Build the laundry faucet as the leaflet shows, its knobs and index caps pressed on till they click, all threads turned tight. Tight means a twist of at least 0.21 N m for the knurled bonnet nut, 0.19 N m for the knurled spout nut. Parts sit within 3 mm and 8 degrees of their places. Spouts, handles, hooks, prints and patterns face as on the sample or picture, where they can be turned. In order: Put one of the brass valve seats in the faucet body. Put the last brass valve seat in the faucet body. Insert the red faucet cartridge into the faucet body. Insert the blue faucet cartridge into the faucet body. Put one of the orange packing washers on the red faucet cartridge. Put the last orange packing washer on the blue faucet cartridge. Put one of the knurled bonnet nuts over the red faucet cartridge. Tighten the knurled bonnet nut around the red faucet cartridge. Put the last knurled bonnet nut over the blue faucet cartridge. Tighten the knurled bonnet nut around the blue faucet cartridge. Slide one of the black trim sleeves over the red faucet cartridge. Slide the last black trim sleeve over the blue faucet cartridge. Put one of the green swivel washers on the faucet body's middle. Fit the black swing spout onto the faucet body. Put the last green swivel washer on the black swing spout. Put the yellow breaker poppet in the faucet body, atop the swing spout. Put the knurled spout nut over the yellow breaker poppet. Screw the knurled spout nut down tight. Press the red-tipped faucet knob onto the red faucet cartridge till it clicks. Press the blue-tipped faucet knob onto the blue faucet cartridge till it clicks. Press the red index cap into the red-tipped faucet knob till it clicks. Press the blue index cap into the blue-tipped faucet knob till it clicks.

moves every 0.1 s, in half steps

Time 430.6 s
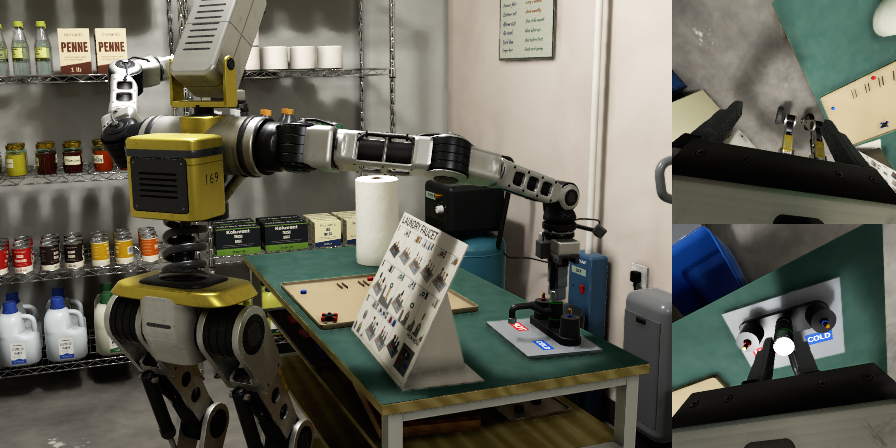C512 R615627662500600500503500400026e553549634 L421551806500600500591500459110e366508762

R498506501500610500500
R498506501500608500500
R498506501500608500500
R498506501500610500500
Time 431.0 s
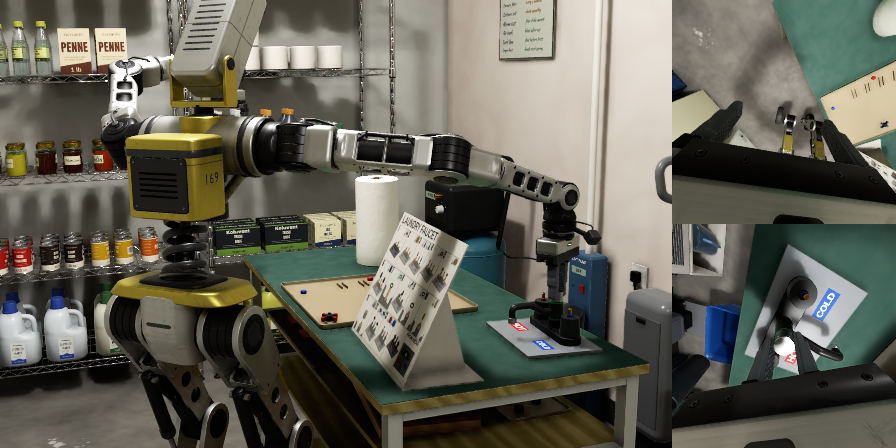C512 R615627661500600500429500430026e553549634 L421551806500600500591500459110e365508762

R498506501500610500500e500494500
R498506501500610500500
R498506501500610500500
R498506501500610500500
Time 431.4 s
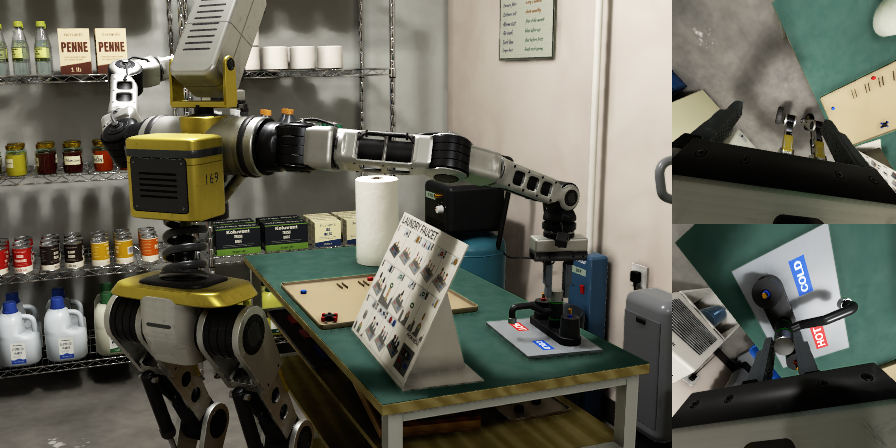C512 R615627661500600500400500506026e553548634 L421551806500600500591500459110e365508762

R498506501500610500500
R498506501500610500500
R498506501500586500500
R500506500500540500500
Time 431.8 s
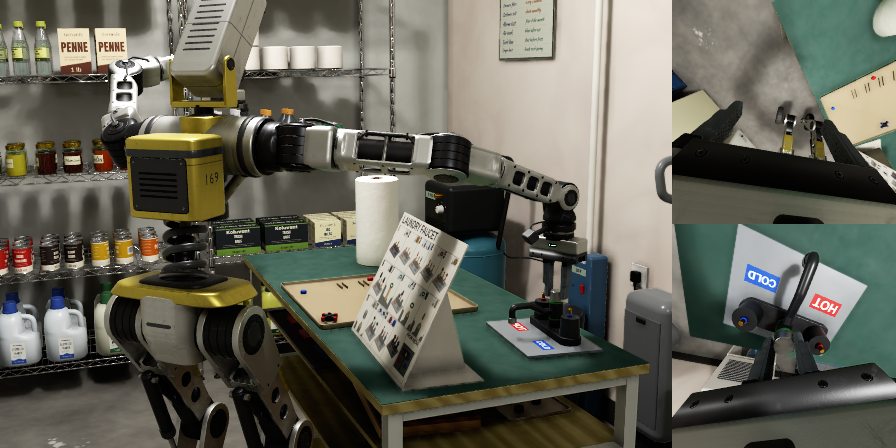C512 R615627661500600500433500574026e553548634 L421551806500600500591500459110e365508762

hold
R500506500500500500500
hold
R500506500500500500510
R500506500500500500508
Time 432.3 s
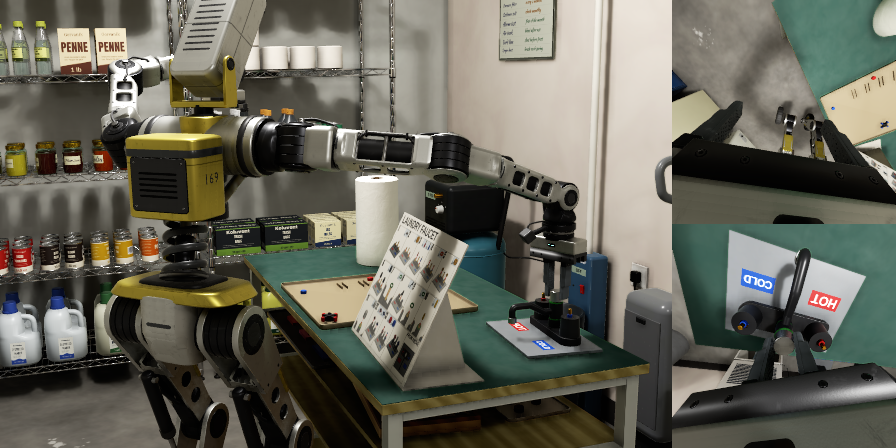C512 R615627661500600500436500577026e553548634 L421551806500600500591500459110e365508762

hold
hold
R500498500500474500500
R500498500500430500500
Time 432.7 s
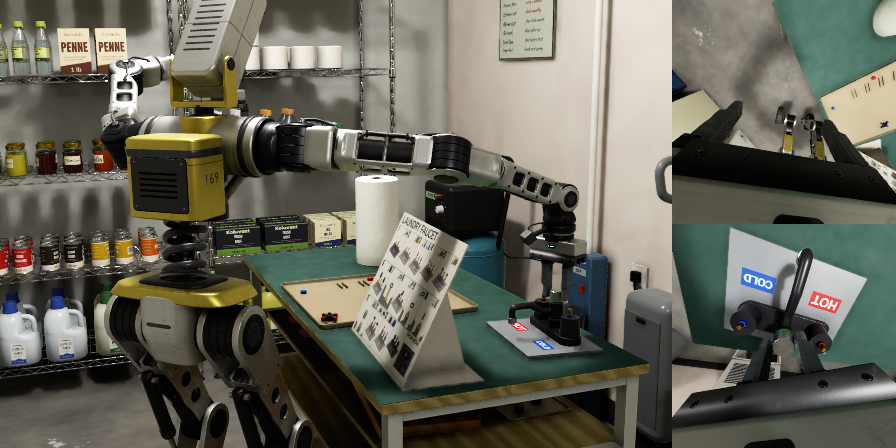C512 R615628662500600500430500572034e553549634 L421551806500600500591500459110e365508762

R500500500500400500500
R500500500500390500500
R500500500499390498500
R500498500499390498500
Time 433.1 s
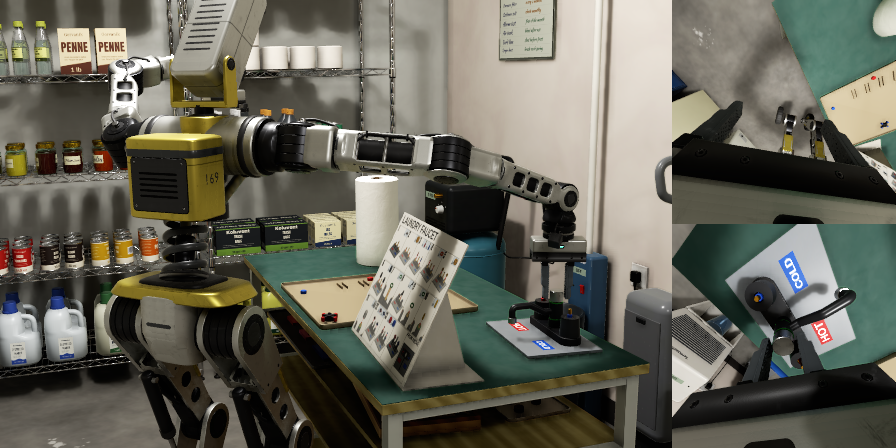C512 R615628662500600500400500501034e553549634 L421551806500600500591500459110e365508762

R500498500500390500500
R500500500500390500500e504494502
R500500500500390500500
R501498502500390500500
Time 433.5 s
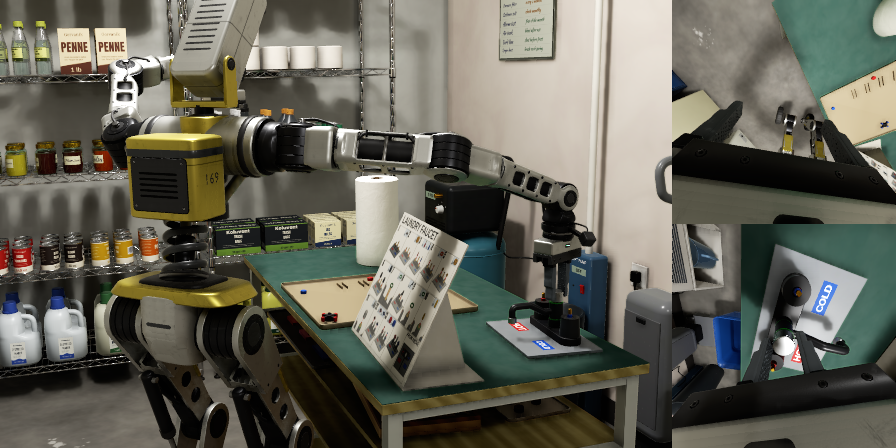C512 R615628662500600500433500426034e553548633 L421551806500600500591500459110e365508762

R500500500500390500500
R500500500500390500500
R499500498500390500500
R499500498500390500500
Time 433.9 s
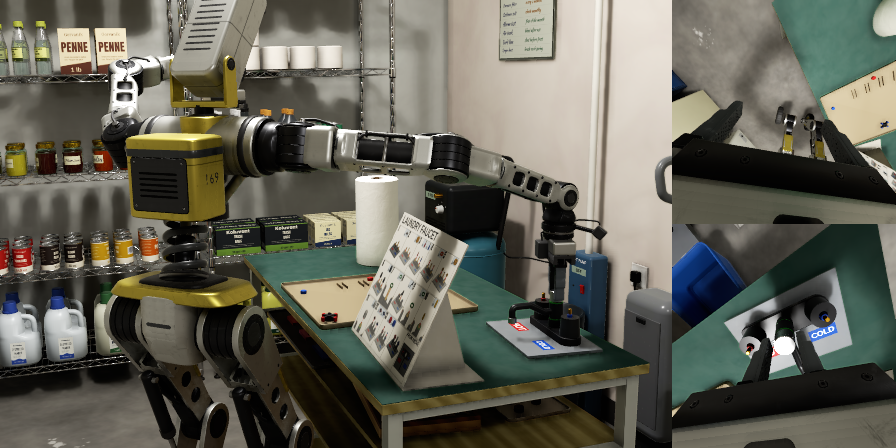C512 R615628662500600500510500400034e553549633 L421551806500600500591500459110e365508762

R500500500500390500500
R500498500500390500500
R500500500500390500500
R500500500499390498500
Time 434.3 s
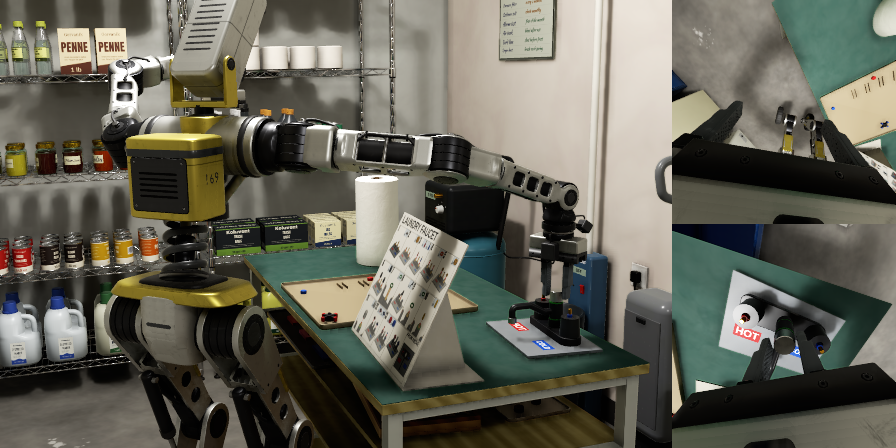C512 R615627662500600500580500440034e553549633 L421551807500600500591500459110e365508762

R501500502500390500500
R500500500500390500500
R500500500500390500500
R502500499500390500500
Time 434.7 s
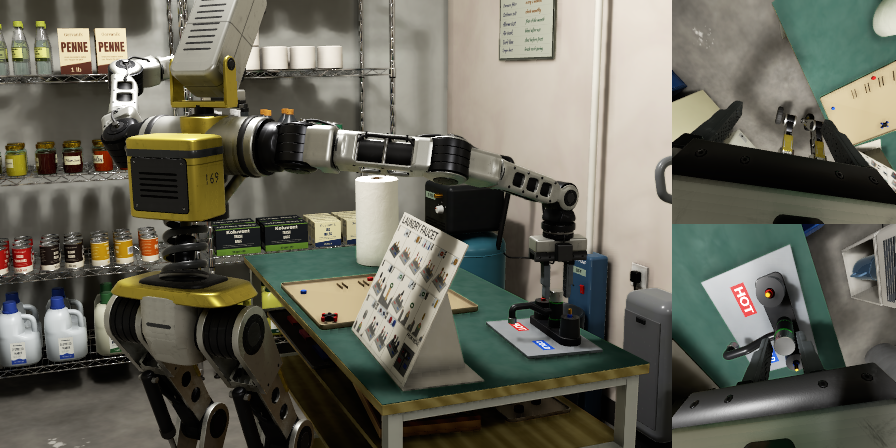C512 R615627662500600500598500520034e553549633 L421551806500600500591500459110e365508762

R500500500500390500500
R500500500500390500500e500494500
R500500500500390500500
R501500502500390500500
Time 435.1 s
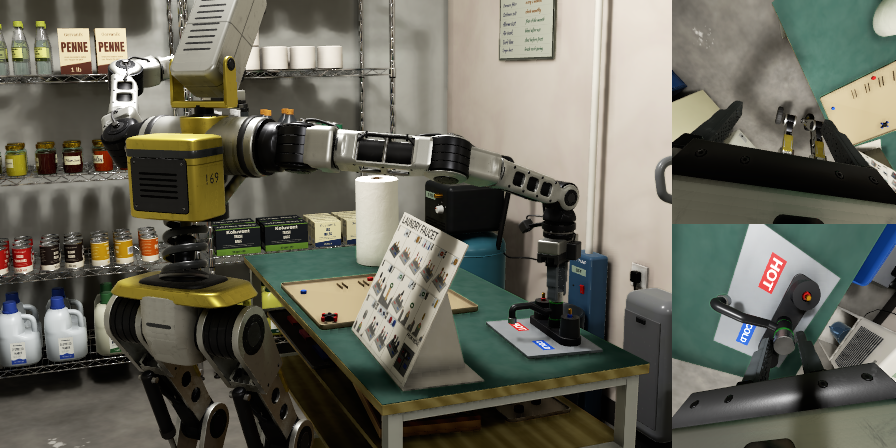C512 R615627662500600500551500586034e553549633 L421551806500600500591500459110e365508762

R499502498500390500500
R499500498500390500500
R500498500499416498500
R500500500499460498500
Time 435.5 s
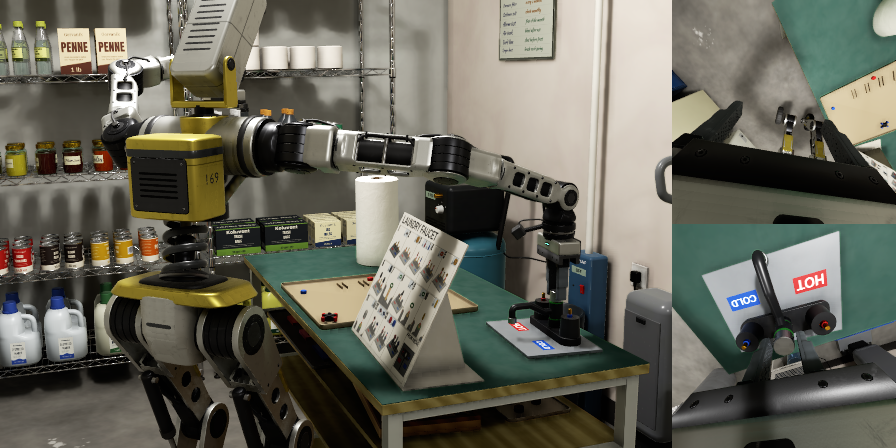C512 R615627662500600500478500597034e553549633 L421551806500600500591500459110e366508762

R500500500500490500500
hold
R501500502500500500465
hold
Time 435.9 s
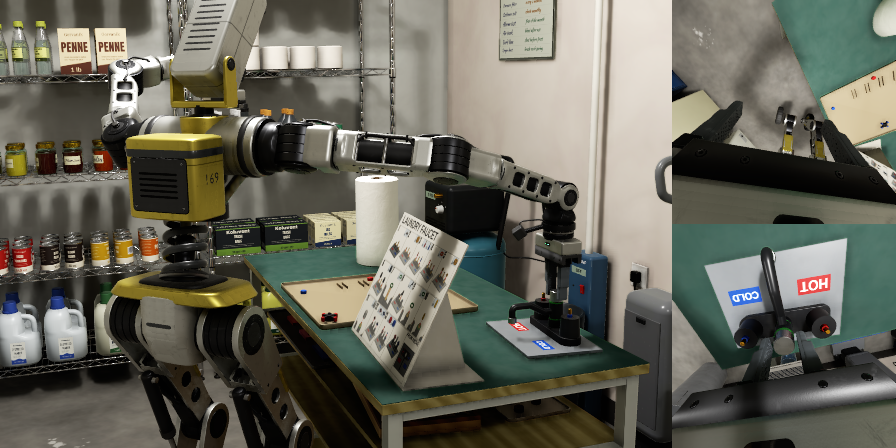C512 R615627662500600500473500596027e553549633 L421551806500600500591500459110e366508762

hold
hold
R500502500500526500500
R500502500500570500500
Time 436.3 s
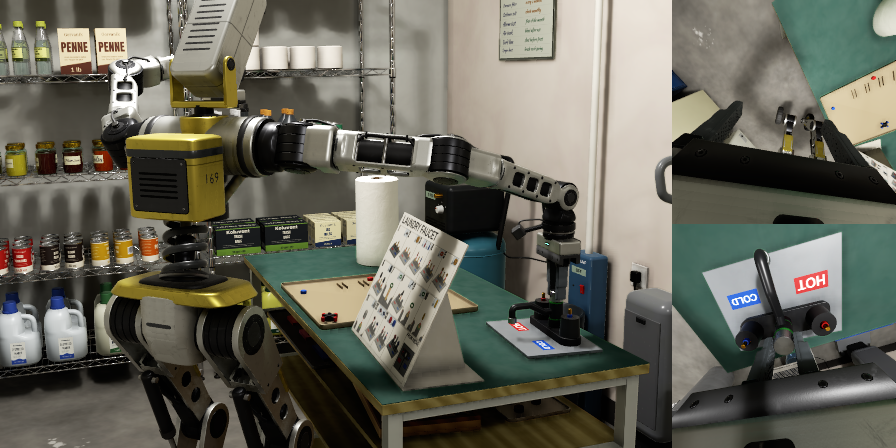C512 R615627662500600500488500599026e553549633 L421551806500600500591500459110e366508762

R500504500500600500500
R500506500500608500500
R500506500500610500500
R500506500500610500500
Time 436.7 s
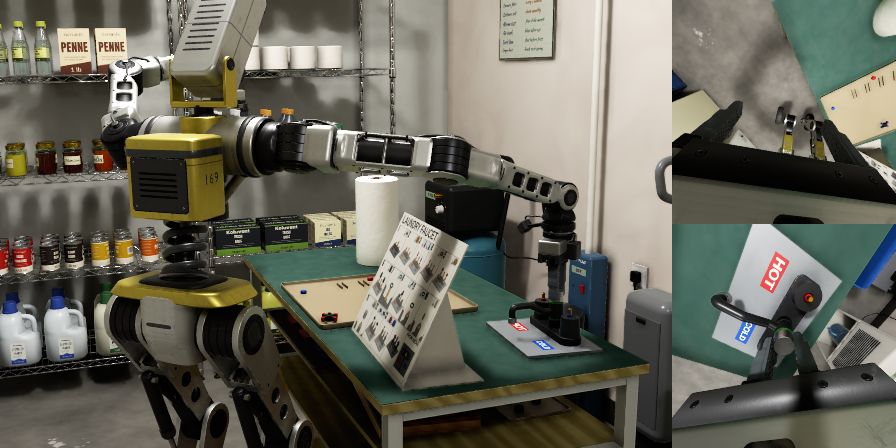C512 R615627662500600500565500576026e553550633 L421551806500600500591500459110e365508762

R500506500502610499500e503494501
R500506500502610499500
R500506500502610499500
R500506500502610499500
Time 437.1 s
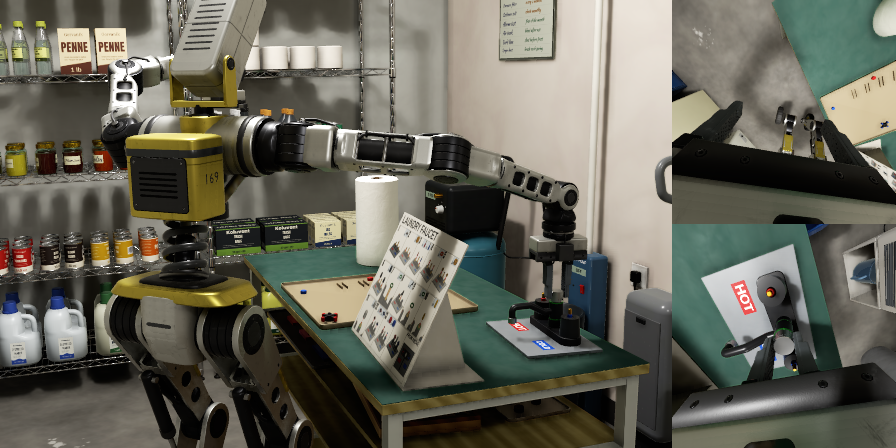C512 R615627662500600499600500503026e553549634 L421551806500600500591500459110e365508762

R500506500502610499500
R500506500502610499500
R500506500502610499500
R500506500502610499500
